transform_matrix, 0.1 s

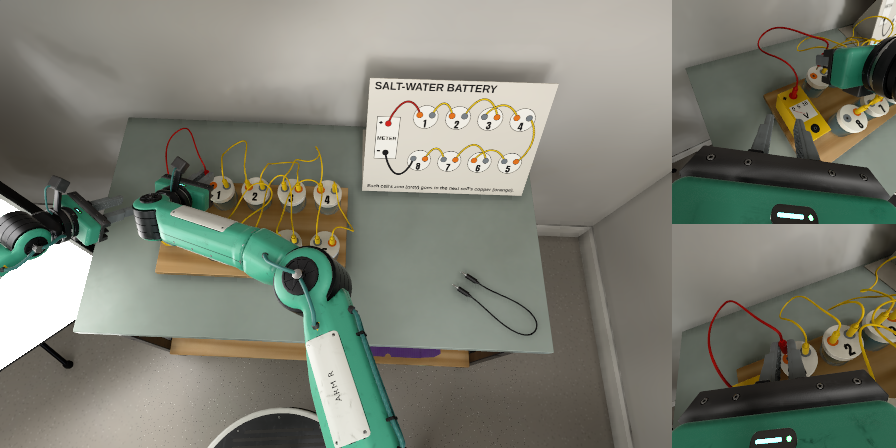R 790 106 145, 75 -25 -62, -31 -95 0, 10. L 710 275 168, 56 -50 -66, -67 -75 0, 29. Base. Camera 286 -170 1062, 38 -2 -93, -4 -100 1
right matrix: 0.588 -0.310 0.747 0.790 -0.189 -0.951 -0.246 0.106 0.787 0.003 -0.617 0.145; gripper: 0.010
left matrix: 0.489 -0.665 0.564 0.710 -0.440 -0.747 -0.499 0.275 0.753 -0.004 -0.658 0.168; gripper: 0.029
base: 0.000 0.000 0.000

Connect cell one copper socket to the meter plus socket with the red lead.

right matrix: 0.588 -0.310 0.747 0.788 -0.190 -0.951 -0.245 0.106 0.787 0.002 -0.618 0.139; gripper: 0.000
left matrix: 0.489 -0.665 0.564 0.710 -0.439 -0.747 -0.499 0.274 0.754 -0.004 -0.657 0.168
